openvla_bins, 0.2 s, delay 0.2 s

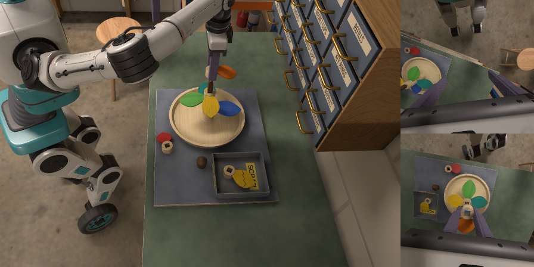R 36 -194 999, -6 57 82, -8 -82 57, 36. L -185 -434 1094, -5 57 82, -54 -71 46, 128. Camera 1762, 5 -57 -82

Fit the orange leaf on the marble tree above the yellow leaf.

127 136 140 128 129 129 49 128 128 128 128 128 128 255
